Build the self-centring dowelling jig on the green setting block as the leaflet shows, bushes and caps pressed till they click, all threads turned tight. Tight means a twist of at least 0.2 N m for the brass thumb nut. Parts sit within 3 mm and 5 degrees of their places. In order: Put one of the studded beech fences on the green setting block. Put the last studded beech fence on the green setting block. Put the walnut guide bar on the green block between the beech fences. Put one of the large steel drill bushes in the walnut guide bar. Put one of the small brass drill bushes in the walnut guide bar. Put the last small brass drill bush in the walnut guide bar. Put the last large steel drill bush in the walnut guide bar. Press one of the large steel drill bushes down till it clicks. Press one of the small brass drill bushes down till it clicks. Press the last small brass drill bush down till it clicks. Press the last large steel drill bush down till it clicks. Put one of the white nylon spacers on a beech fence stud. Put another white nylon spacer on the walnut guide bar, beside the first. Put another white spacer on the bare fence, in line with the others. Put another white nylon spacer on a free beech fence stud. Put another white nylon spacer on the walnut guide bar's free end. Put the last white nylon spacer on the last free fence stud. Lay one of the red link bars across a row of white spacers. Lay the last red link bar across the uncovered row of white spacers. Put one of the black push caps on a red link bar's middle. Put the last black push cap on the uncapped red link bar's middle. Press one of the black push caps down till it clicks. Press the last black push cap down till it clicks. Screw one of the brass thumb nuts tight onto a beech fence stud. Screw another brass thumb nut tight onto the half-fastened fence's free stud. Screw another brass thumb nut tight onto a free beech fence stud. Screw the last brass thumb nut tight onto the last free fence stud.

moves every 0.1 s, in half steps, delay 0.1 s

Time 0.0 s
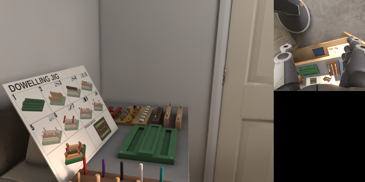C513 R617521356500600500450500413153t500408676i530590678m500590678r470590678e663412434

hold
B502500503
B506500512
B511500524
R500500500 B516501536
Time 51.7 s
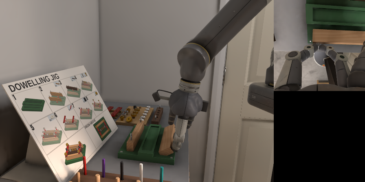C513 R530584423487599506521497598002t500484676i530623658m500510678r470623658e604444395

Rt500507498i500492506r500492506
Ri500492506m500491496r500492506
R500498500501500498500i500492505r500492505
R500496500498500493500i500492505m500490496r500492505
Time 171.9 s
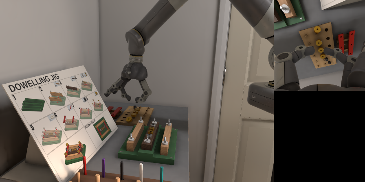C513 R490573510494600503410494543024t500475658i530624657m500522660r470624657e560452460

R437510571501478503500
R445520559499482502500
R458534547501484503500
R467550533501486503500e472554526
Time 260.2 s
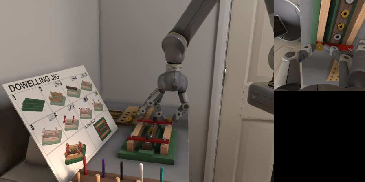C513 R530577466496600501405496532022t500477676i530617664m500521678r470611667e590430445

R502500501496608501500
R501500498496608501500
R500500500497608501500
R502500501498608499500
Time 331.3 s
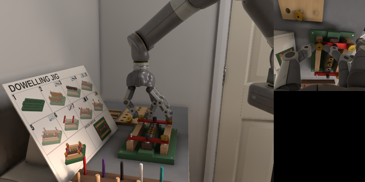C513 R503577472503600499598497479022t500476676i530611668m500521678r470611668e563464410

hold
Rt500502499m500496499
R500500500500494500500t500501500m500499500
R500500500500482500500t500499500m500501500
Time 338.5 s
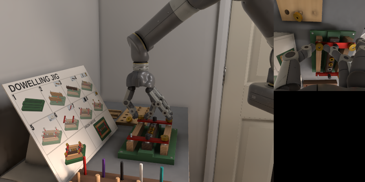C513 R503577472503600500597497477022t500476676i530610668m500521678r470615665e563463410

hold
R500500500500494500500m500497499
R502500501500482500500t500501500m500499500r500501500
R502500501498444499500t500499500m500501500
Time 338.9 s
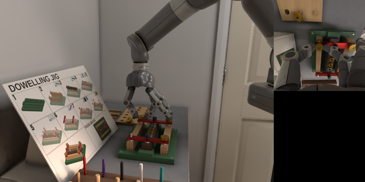C513 R503577472503600499598497480022t500476676i530610668m500522678r470615665e563463410

R502500501496408501500t500498500m500502500
R500498500496392501500t500496500m500504500r500500501
R500498500497388501500t500496500r500500501
R500500500497388501500m500503500
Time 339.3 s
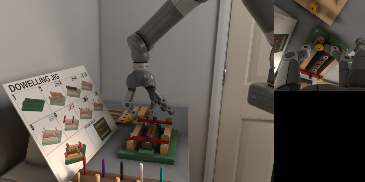C513 R503577472503600499587497549028t500474676i530610668m500525678r470616665e565454421

R500500500496390501500i500507495m500501500r500504496
R500498500496390501500i500510492r500508494
R500498500496390501500i500511491r500509493
R500500500496390501500i500508493r500506495
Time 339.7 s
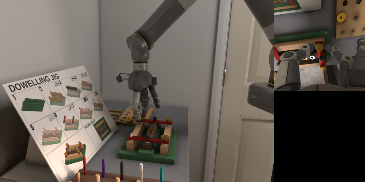C513 R503577472503600500529499596032t500471676i530616664m500526679r470618663e567448430

R500500500496390501500i500505496r500503497
R502500501496390501500i500503498
R502500501496390501500r500504497
R500498500496390501500
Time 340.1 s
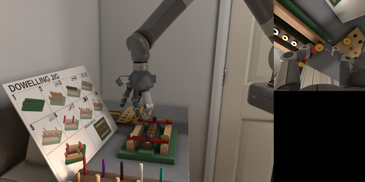C513 R503577472503600499447502585032t500471676i530624657m500526679r470621660e569444441

R500500500497390501500r500504497
R500500500497390501500r500501499
R500500500496390501500
R499500502496390501500
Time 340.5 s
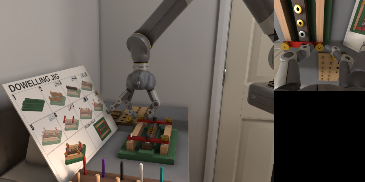C513 R503577472503600500401503515032t500471676i530624657m500526679r470626656e570442450

R499500502496392501500r500502498
R500498500496390501500
R500498500497390501500e503498527
R500500500497390501500
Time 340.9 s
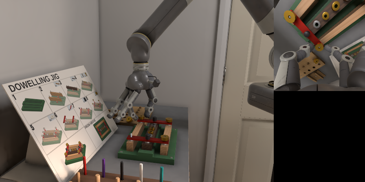C513 R502577472503600499432501427032t500471676i530624657m500526679r470622659e572441460

R501502498496390499500
R502500501496390499500
R501500503496390501500
R500500500496390501500
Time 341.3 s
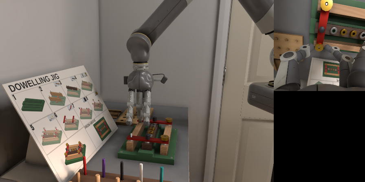C513 R503577472504600500500500400032t500471676i530624657m500526679r470622659e572441465

R500500500496390501500
R498500499496390501500
R500500500497398501500
R500500500497438501500
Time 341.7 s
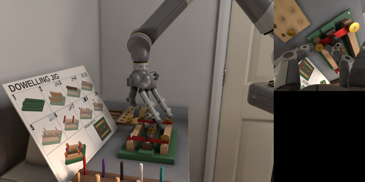C513 R503577472504600499576497435032t500471676i530624657m500526679r470622659e574442473

R501500498498480499500
R501500498500498500500
R500500500
hold
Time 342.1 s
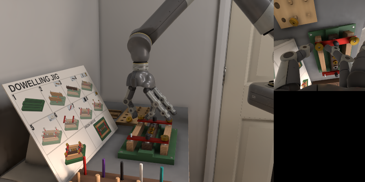C513 R503577472503600499591497459032t500471676i530624657m500526679r470622659e574442476

Rt500505500m500495500r500502498
R500500500500502500500t500506500m500494500
R500500500500504500500t500502499m500498499
R500500500500508500500t500504499i500498501m500495498r500501499
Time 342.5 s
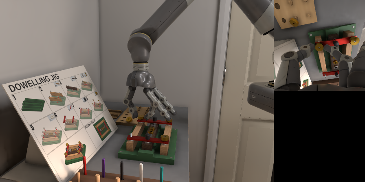C513 R503577472503600500591497458026t500474676i530624657m500523679r470622660e574442476

R500500500500516500500i500496504m500495498r500499501
R500500500502552501500i500495504r500497502
R500500500503592499500i500492506r500497502
R501498498503608499500r500498502
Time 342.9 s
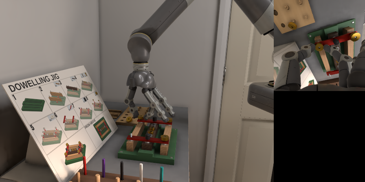C513 R503577472503600499580497440024t500475676i530621660m500522678r470620661e574442474

R500498500504610499500i500493505r500495504
R502500501504612499500i500495503r500494504
R500500500504612499500t500503499i500496503r500497502e494498458
R500500500504610499500r500498501
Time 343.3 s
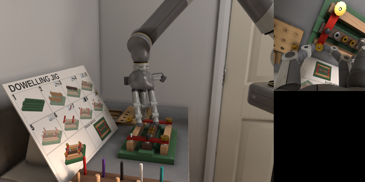C513 R503577472503600499497499400022t500476676i530612667m500521678r470613666e572441464

R500500500504610499500r500498501
R500500500503610499500
R500500500503610499500
R500500500504610499500
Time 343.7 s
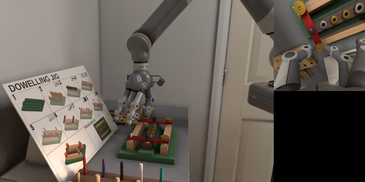C513 R503577472503600499430502429022t500476676i530611668m500521678r470611667e571441458

R500500500504610499500
R502500501504612499500
R502500501504610499500
R500500500503610499500
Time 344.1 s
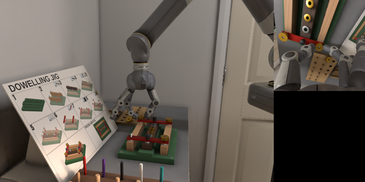C513 R503577472503600500400503507022t500476676i530610668m500521678r470611667e570442450

R501500498503612499500
R500500500504610499500
R500500500504610499500e492514451
R501500498504610499500
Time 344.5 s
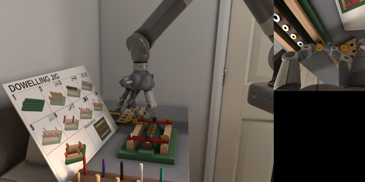C513 R503577472503600499441502580022t500476676i530610668m500521678r470611667e569444442

R500500500504610499500
R502500501504610499500
R500500500504610499500
R500500500504610499500
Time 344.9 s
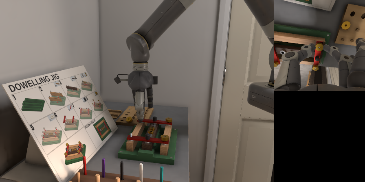C513 R503577472503600500532499595022t500476676i530610668m500522678r470611667e566449428

R500500500504610499500
R501500498504610499500
R500500500504610499500
R500500500503612499500
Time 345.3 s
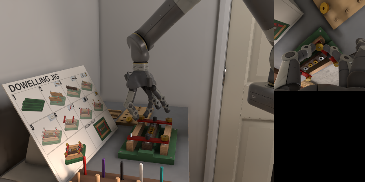C513 R503577472503600500588497547022t500476676i530610668m500522678r470611667e565455420

R500500500503604499500
R500500500502562501500
R500500500502520501500
hold
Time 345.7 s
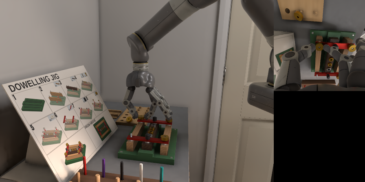C513 R503577472503600499598497479022t500476676i530610668m500522678r470611667e563463411

hold
R500500500500492500500t500502499m500497499
R500500500500480500500t500501500m500499500
R502500501498444499500t500499500m500501500
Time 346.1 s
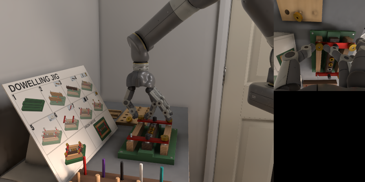C513 R503577472503600500598497479022t500476676i530610668m500522678r470611667e563463411

R502500501496408501500t500497500m500502500
R500500500496392501500t500496500m500504500
R500498500497388501500
R500498500497388501500m500502500
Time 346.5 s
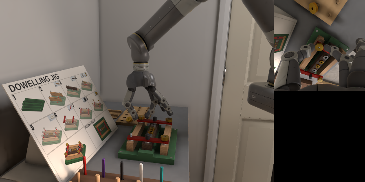C513 R503577472503600499592497539027t500474676i530610668m500524678r470611667e564455419

R500498500496390501500i500507495r500507495
R500500500496390501500i500510492r500510493
R500500500496390501500i500511492r500511492
R500500500496390501500i500508494r500507494
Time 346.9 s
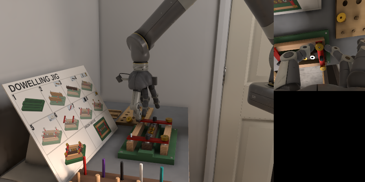C513 R503577472503600500529500596031t500472676i530616664m500526678r470616664e567448430

R500498500496390501500i500505496r500504496
R502500501496390501500r500503498
R502500501497390501500i500501499
R500500500497390501500
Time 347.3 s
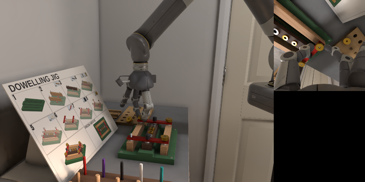C513 R503577472503600499447502585031t500472676i530623658m500526678r470623658e569444441

R500500500496390501500i500502498
R500498500496392501500
R499498502496390501500
R500500500496390499500i500503497e505498529
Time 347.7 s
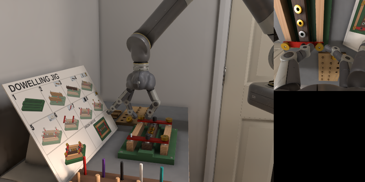C513 R503577472503600499401503515031t500472676i530623659m500526678r470625657e570441450

R500500500497390501500
R500500500496390501500
R502500501496390501500
R500500500496390501500
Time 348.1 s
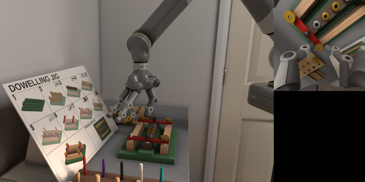C513 R503577472503600499424502435031t500472676i530623659m500526678r470624657e572441458

R500500500497390501500
R500500500497390501500
R500500500496390501500
R500500500496390499500
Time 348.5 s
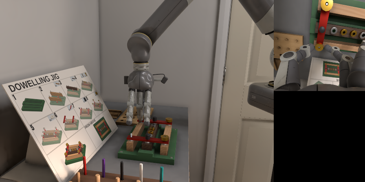C513 R503577472503600500511499401031t500472676i530623659m500526678r470624657e573441468

R500500500496390501500
R500500500496390501500
R499500502497398501500
R500500500497438501500
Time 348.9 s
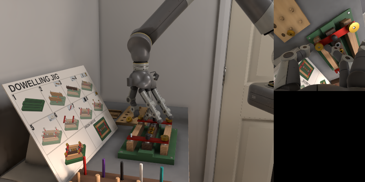C513 R503577472503600499576497435031t500472676i530623659m500526678r470624657e574442474

R501500498498480499500
R500500500500498500500
hold
hold
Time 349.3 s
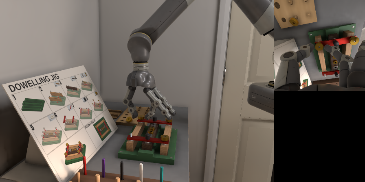C513 R503577472503600499591497459031t500472676i530623659m500526678r470624657e574442476

R502500501500504500500t500504500i500502498m500496500
Rt500505500m500495500
R501500498500506500500m500495500
R500500500500516500500t500502499i500502498m500497499r500499501
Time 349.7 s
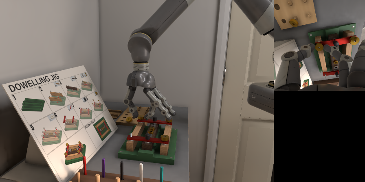C513 R503577472503600499590497457025t500475676i530622660m500523678r470624657e574442476

R500500500503552499500t500502499i500499500m500496498r500495504
R501500498503588499500t500504499i500498502m500495498r500494505
R499500497504604499500i500498502r500493506e494494462
R500500500504606499500r500492506
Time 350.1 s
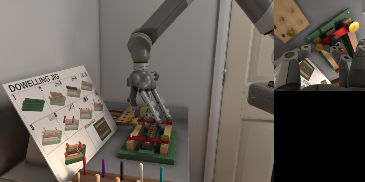C513 R503577472503600499559497419022t500476676i530617663m500521677r470620661e574442473

R500500500504606499500
R500500500503606499500i500499500r500497502
R500500500503606499500i500499501r500497502
R500500500504608499500
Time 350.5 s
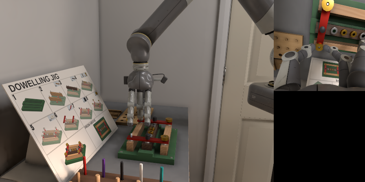C513 R503577472503600499481500402022t500476676i530617664m500521677r470613666e572441465

R500500500504608499500i500496503
R502500501504606499500i500499501
R502500501504606499500
R500500500504606499500e493504459
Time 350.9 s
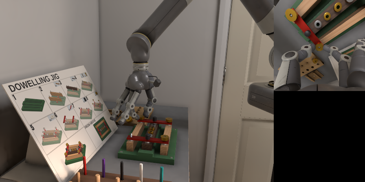C513 R503577472503600499415503448022t500476676i530613666m500521677r470611667e571441458

R500500500503606499500
R500500500503606499500
R500500500504606499500
R501500498504606499500
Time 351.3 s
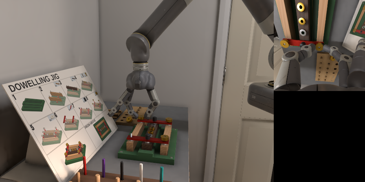C513 R503577472503600499404504528022t500476676i530616664m500521677r470611667e570442450

R501500498504606499500
R500500500504606499500
R502500501504606499500
R502500501503600499500
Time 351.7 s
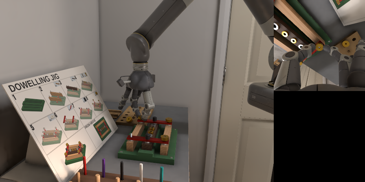C513 R503577472503600500455502589022t500476676i530616664m500522678r470611667e569444441

R500500500502562501500
hold
hold
hold
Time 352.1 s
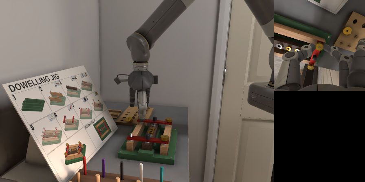C513 R503577472503600499492501600023t500476676i530616664m500522678r470611667e568446436

R500502500500494500500t500501500m500498500
R500504500500484500500t500499500m500499500
R500504500498454499500t500498500m500501500
R500506500498432499500t500497500m500503500e501496522
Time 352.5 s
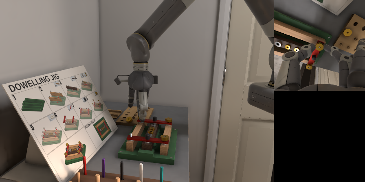C513 R503577472503600500481501598024t500475676i530616664m500523678r470611667e568445436

R497504501497452501500
R500500500t500497500i500501499r500502499
R500498500500498500500t500498500i500505496r500507495
Ri500506495r500510493
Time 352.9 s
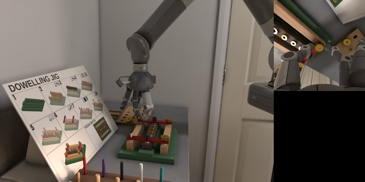C513 R503578472503600499454502589030t500473676i530616665m500525678r470613667e568445440

R500500500t500505500i500509492m500496500r500511491
Ri500506495m500495500
Rt500505500m500495500
Rt500501500m500499500
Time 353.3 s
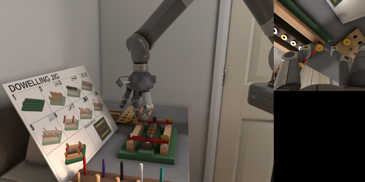C513 R503578472503600499454502589024t500475676i530623659m500522678r470624658e568445440

Rt500514495i500499501m500479492r500497503
Rt500526488i500495504m500461480r500493506
Rt500531484i500492507m500455473r500493506
R503498499t500528486i500492506m500459477r500492506
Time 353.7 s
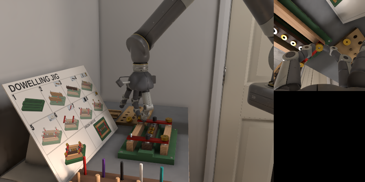C513 R503578472503600499454502589019t500478675i530620661m500519677r470619662e568445440

R503498499500502500500t500528487i500492506m500460478r500492506
R500498500500510500500t500527488i500492506m500461479r500492506
R500498500500522500500i500492505r500492505
R500498500500548500500t500526488i500492505r500492505
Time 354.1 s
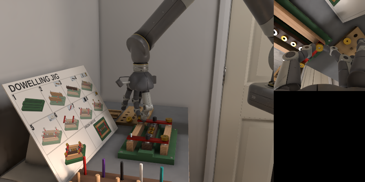C513 R503578472503600500459502591018t500478675i530612667m500520677r470611668e568445439

R500498500503572499500i500493504m500461480r500494504
R500498500503580499500i500492504m500462480r500493504
R500498500503580499500t500526489i500493504r500495503
R500498500503580499500i500494503r500498501
